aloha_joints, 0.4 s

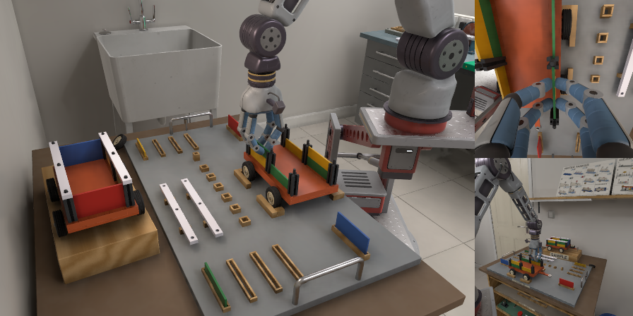R joints 62 28 117 0 37 -2, 503 -422 118, -1 2 -100, 50 -86 -2, 0, tips 18 -8 146, 18 8 147, -18 8 147, -18 -8 147. Torso joints 416. Base. Camera 1342 -412 546, -87 -7 -48, -8 100 1
[1.084, 0.483, 2.039, 0.001, 0.642, -0.042, 0.00, 0.018, -0.008, 0.146, 0.018, 0.008, 0.147, -0.018, 0.008, 0.147, -0.018, -0.008, 0.147, 0.416, 0.000, 0.000, 0.000]

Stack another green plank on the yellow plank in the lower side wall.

[1.085, 0.488, 2.040, 0.002, 0.634, -0.043, 0.03, 0.018, -0.011, 0.146, 0.018, 0.012, 0.146, -0.018, 0.012, 0.146, -0.018, -0.011, 0.146, 0.416, 0.000, 0.000, 0.000]
